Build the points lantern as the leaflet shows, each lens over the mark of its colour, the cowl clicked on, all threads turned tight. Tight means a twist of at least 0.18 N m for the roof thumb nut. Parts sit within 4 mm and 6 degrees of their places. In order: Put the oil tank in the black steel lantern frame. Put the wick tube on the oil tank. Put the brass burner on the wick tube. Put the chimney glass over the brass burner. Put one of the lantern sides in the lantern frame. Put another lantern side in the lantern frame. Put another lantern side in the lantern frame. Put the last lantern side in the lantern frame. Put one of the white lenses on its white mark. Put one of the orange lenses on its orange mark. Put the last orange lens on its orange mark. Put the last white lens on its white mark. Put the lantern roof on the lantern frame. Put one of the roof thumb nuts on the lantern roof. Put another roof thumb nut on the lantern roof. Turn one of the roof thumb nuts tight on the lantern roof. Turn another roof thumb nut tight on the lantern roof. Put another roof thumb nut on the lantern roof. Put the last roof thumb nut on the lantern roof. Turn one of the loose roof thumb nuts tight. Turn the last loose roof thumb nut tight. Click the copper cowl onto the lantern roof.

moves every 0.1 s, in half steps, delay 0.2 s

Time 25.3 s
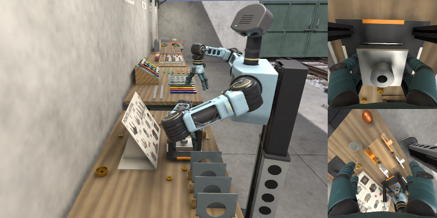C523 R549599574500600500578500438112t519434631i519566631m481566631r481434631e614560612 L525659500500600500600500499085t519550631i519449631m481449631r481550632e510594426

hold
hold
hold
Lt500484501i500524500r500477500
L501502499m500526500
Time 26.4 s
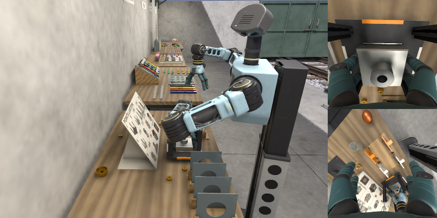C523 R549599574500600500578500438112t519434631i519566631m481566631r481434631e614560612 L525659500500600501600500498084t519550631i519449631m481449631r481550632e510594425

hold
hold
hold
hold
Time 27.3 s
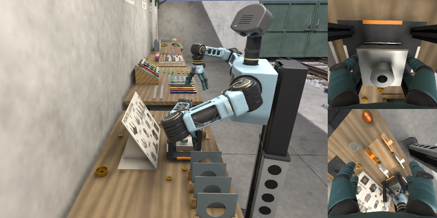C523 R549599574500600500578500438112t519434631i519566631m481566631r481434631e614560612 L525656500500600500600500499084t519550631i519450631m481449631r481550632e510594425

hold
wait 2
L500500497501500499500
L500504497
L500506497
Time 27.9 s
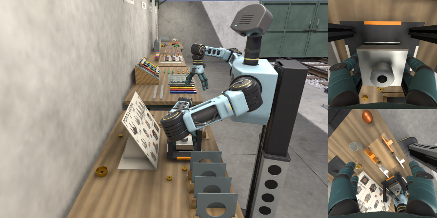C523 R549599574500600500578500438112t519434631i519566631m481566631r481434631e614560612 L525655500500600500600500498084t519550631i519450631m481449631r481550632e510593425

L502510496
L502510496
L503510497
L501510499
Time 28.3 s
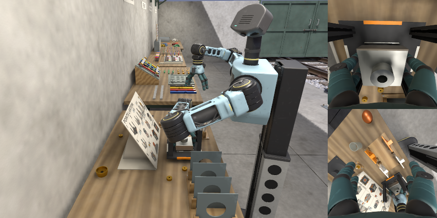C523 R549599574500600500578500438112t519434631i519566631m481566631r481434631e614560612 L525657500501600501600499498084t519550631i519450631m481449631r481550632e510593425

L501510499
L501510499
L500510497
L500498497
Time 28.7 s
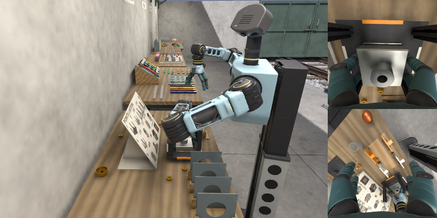C523 R549599574500600500578500438112t519434631i519566631m481566631r481434631e614560612 L525658500501600501600499498084t519550631i519450631m481449631r481550632e511594425

hold
hold
hold
hold
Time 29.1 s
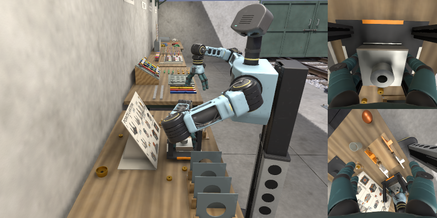C523 R549599574500600500578500438112t519434631i519566631m481566631r481434631e613560612 L525658500501600501600499498084t519550631i519450631m481449631r481550632e511594425

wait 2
L503502497
L504504499
L504506499
L503510497
L503510497500500500500
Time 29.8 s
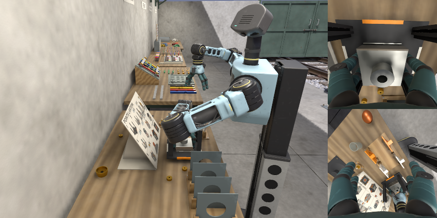C523 R549599574500600500578500438112t519434631i519566631m481566631r481434631e614560612 L525658500501600501600499498085t519550631i519450631m481449631r481550632e511594425

L501498499
hold
hold
hold
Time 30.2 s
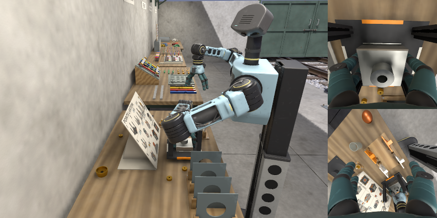C523 R549599574500600500578500438112t519434631i519566631m481566631r481434631e614560612 L525659500500600501600500498085t519550631i519449631m481449631r481550632e511595425

hold
hold
L503488497
L503476497500502500500
L500476497
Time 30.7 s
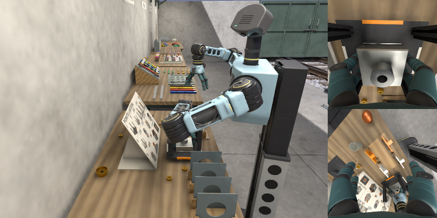C523 R549599574500600500578500438112t519434631i519566631m481566631r481434631e614560612 L525658500500600501600500499084t519550631i519450631m481449631r481550632e511595425

Lt500483500i500526499m500527499r500476499
hold
hold
L501498499i500525500m500526500r500477500
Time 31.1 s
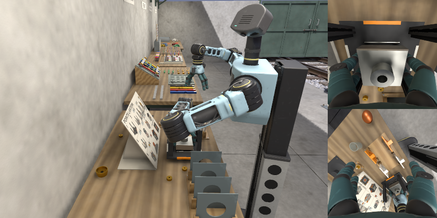C523 R549599574500600500578500438112t519434631i519566631m481566631r481434631e614560612 L525655500501600501600499498084t519550631i519450631m481449631r481550632e510593425

Lt500485501i500523500m500524500r500478500
Lt500486501i500522500m500523500r500480500
L501502499499498501500i500521500m500522500
L501504499i500522500m500523500
L501508499t500485501i500523500m500524500r500478500
L501508499t500484501m500525500
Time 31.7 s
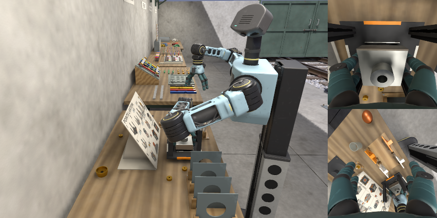C523 R549599574500600500578500438112t519434631i519566631m481566631r481434631e614560612 L525656500500600500600500498085t519550631i519449631m481449631r481550632e510593425

L503510497
L503510497i500524500r500477500
L503510497i500525500m500526500
L500510497t500483500m500526499
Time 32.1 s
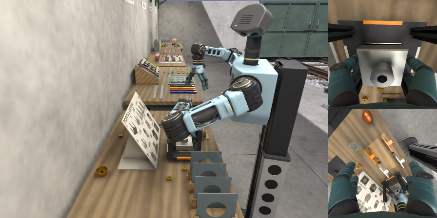C523 R549599574500600500578500438112t519434631i519566631m481566631r481434631e614560612 L525657500500600500600500499085t519550631i519449631m481449631r481550632e510594426

L500510497m500527499
L500510497
L500498497t500484501i500524500m500525500
hold
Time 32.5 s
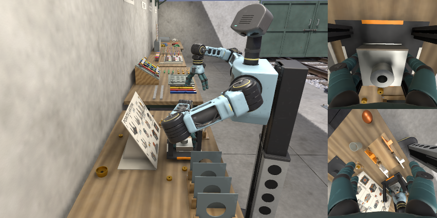C523 R549599574500600500578500438112t519434631i519566631m481566631r481434631e614560612 L525659500500600500600500499084t519550631i519449631m481449631r481550632e511595426

hold
hold
hold
hold
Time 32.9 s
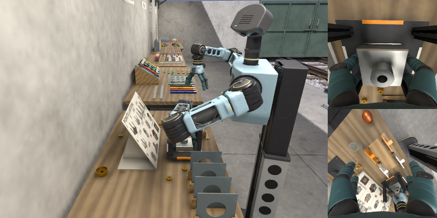C523 R549599574500600500578500438112t519434631i519566631m481566631r481434631e613560612 L525658500500600500600500499085t519550631i519450631m481449631r481550632e511595425

hold
L500502497501500499500
L500504497
L500508497
L500510497
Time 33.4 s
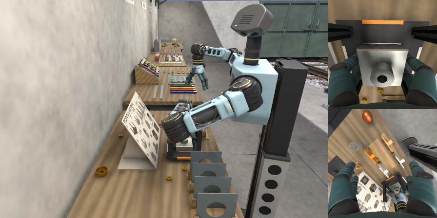C523 R549599574500600500578500438112t519434631i519566631m481566631r481434631e614560612 L525658500500600500600500499085t519550631i519450631m481449631r481550632e511595425

hold
L500498497
hold
hold
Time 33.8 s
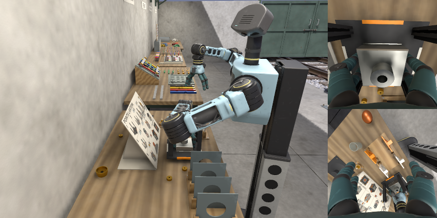C523 R549599574500600500578500438112t519434631i519566631m481566631r481434631e613560612 L525659500500600501600500499085t519550631i519450631m481449631r481550632e511595425

hold
hold
hold
L503488497
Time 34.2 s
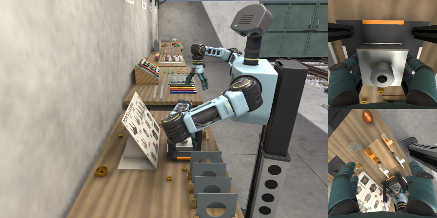C523 R549599574500600500578500438112t519434631i519566631m481566631r481434631e613560612 L525658500500600501600500499085t519550631i519450631m481449631r481550632e511595425

L503476497
L503476497i500525500m500526500
hold
hold
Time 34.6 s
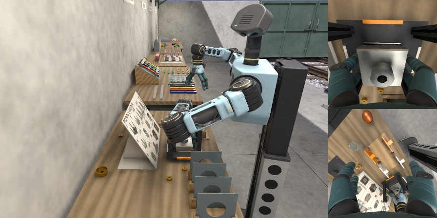C523 R549599574500600500578500438112t519434631i519566631m481566631r481434631e614560612 L525657500501600500600499499085t519550631i519450631m481449631r481550632e511595425

L501498499499500499500
L501498499
hold
hold
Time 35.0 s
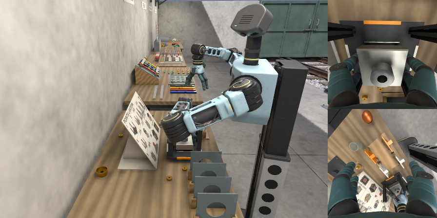C523 R549599574500600500578500438112t519434631i519566631m481566631r481434631e614560612 L525655500501600500600499499084t519550631i519450631m481449631r481550632e510594425

L501502499501500501500
L501506499
L501510499
L500512497501500501500
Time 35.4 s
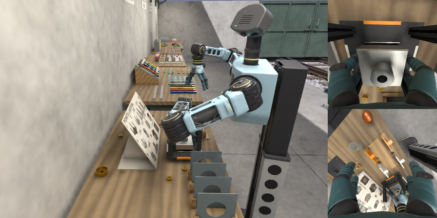C523 R549599574500600500578500438112t519434631i519566631m481566631r481434631e614560612 L525656500501600500600499498084t519550631i519450631m481449631r481550632e510594425

L501510499
L501508499
L501504499
hold
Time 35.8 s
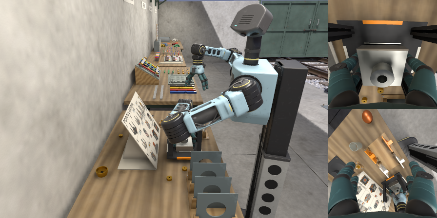C523 R549599574500600500578500438112t519434631i519566631m481566631r481434631e614560612 L525658500500600501600500498084t519550631i519450631m481449631r481550632e511595425

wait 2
L500500497t500491501i500513501m500513501r500488501
Lt500499500i500499500m500499500r500499500
Lt500502500i500498500m500498500r500502500
Lt500504500i500496500m500496500r500504500
Lt500504500m500497500r500504500
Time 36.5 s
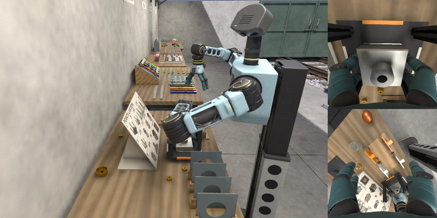C523 R549599574500600500578500438112t519434631i519566631m481566631r481434631e614560612 L525658500500600501600500498086t519551631i519449631m481448631r481551632e511595425

hold
Lt500502500i500499500r500502500
Li500499500m500499500r500502500
Lt500501500
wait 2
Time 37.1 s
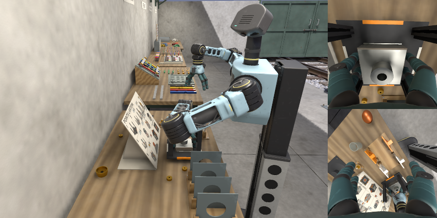C523 R549599574500600500578500438112t519434631i519566631m481566631r481434631e614560612 L525658500500600501600500498096t519556631i519444631m481444631r481556632e511595425

hold
R489510497500498500500t500512500i500488500m500488500r500512500 L503498497t500503500i500497500m500497500r500503500
R472524497500496500500
R439550497500490500500t500511500i500489500m500489500r500511500 L501496499
R408574500501486501500t500510499i500490499m500490499r500510499
R378600500501480501500t500511500i500489500m500490500r500510500 L500496497
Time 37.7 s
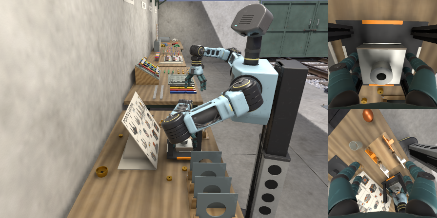C523 R546601574500600500579500439095t519445631i519556632m481556632r481444632e612560612 L525658500500600501600500498101t519559631i519441631m481441631r481559632e511595425

R359618500501478501500t500511500i500489500m500489500r500511500 L500494497
R347628497500476503500t500512500i500489500m500489500r500511500e354500469 L500482497
R344632497501474504500t500511500i500489500m500489500r500511500e352512456 L501462499
R349632498501474504500t500512500i500489500m500489500r500511500e358530445 L501426499
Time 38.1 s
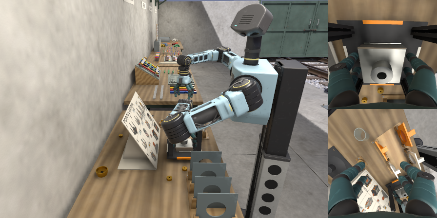C523 R526618575502600500585498448071t519457631i519544631m481545631r481455631e596557611 L525657500500600501600500498102t519559631i519441631m481441631r481559632e511595425

R361630500501476504500t500512500i500489500m500489500r500511500e368544435 L503390497
R388622499500482506500t500512500i500488500m500488500r500512500 L503362497
R418608498501486507500t500506500i500489500m500488500r500512500 L503346497
R452582499t500504500i500494500m500494500r500506500 L501336499e478428515
